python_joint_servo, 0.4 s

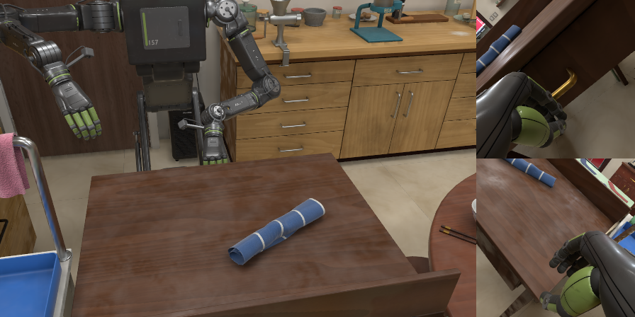R joints 105 61 -107 99 97 -42 14, 541 -236 927, 0 18 -98, 90 43 8, 36, tips 15 21 124, 21 72 125, 4 72 126, -13 73 122, -27 75 109. L joints 24 28 -55 103 -11 -56 59, 509 84 691, 34 -5 -94, -93 14 -34, 0, tips 15 -41 123, 21 -52 125, 4 -45 123, -12 -48 121, -27 -53 109. Torso joints 337. Base. Camera 1616 -62 1496, -82 18 -54, 20 98 1
right.servo_j([1.824, 1.058, -1.868, 1.719, 1.685, -0.740, 0.242])
right.gripper.move(0.036)
right.move_thumb(0.015, 0.021, 0.124)
right.move_index(0.021, 0.072, 0.125)
right.move_middle(0.004, 0.072, 0.126)
right.move_ring(-0.013, 0.073, 0.122)
right.move_little(-0.027, 0.075, 0.109)
left.servo_j([0.415, 0.492, -0.958, 1.793, -0.185, -0.982, 1.022])
left.gripper.move(0.000)
left.move_thumb(0.015, -0.041, 0.123)
left.move_index(0.021, -0.052, 0.125)
left.move_middle(0.004, -0.045, 0.123)
left.move_ring(-0.012, -0.048, 0.121)
left.move_little(-0.027, -0.053, 0.109)
torso.move(0.337)
base.move(0.000, 0.000, 0.000)

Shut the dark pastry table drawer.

right.servo_j([1.823, 1.055, -1.867, 1.715, 1.687, -0.740, 0.240])
left.servo_j([0.439, 0.486, -0.954, 1.756, -0.155, -0.963, 1.008])
left.move_thumb(0.016, -0.045, 0.122)
left.move_index(0.022, -0.050, 0.125)
left.move_middle(0.004, -0.050, 0.125)
left.move_ring(-0.013, -0.051, 0.122)
left.move_little(-0.027, -0.054, 0.109)
